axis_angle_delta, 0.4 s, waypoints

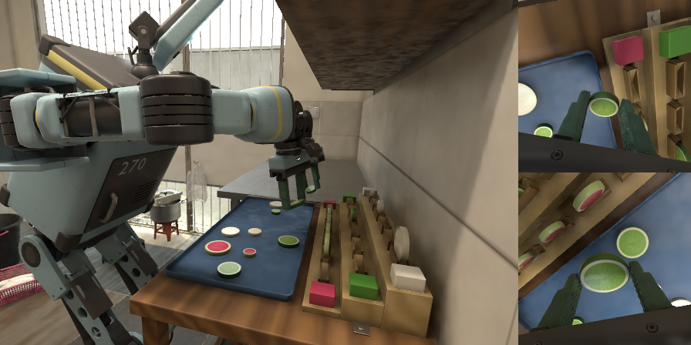R 536 11 103, 15 5 -99, -43 -89 -11, 57. L 561 225 91, 26 -4 -96, 87 -43 25, 35. Base. Camera 619 -645 310, -25 94 -21, 96 27 3

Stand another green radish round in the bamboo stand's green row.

right position: 6.0 -9.1 1.8; rotation: -0.29 -0.91 0.28 30.5; gripper: 5.6
left position: 5.0 -4.9 2.3; rotation: 0.56 -0.60 -0.57 38.5; gripper: 3.3
base: 0.0 0.0 0.0
